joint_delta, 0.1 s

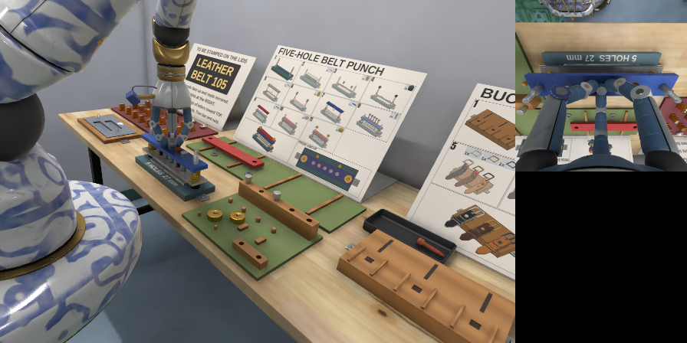R joints 26 40 70 119 -47 55 10, 401 187 91, 0 1 -100, 50 86 0, 11, tips 0 -13 146, 13 7 146, -11 6 146. Torso joints 497. Base. Camera 29 -448 386, 66 61 -44, 71 -69 10

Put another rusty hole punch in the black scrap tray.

R500500501499501501499502t500499500i501501500m499501500 B500500500
